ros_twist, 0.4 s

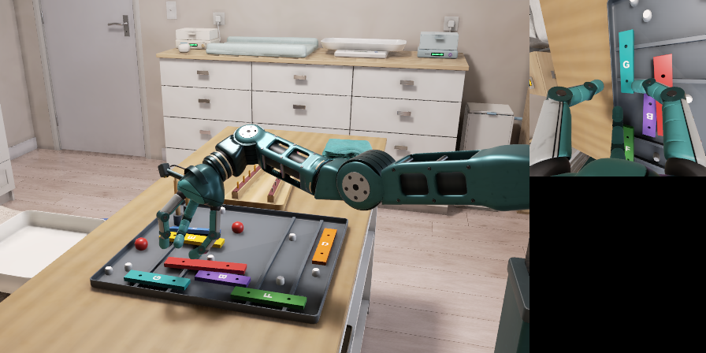R 171 647 876, -40 28 -87, 70 -53 -49, 48, tips 0 -33 153, 28 16 152, -28 16 153. Base. Camera -677 248 1366, 90 24 -35, 26 -97 0

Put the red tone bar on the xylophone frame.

twist: {linear: {x: 0.091, y: 0.108, z: -0.043}, angular: {x: 0.01, y: 0.01, z: -1.28}}
gripper: {position: 0.048}
thumb: {thumb_x: 0.000, thumb_y: 0.000, thumb_z: 0.000}
index: {index_x: 0.000, index_y: 0.000, index_z: 0.000}
middle: {middle_x: 0.000, middle_y: 0.000, middle_z: 0.000}
cmd_vel: {linear: {x: 0.000, y: 0.000}, angular: {z: 0.000}}
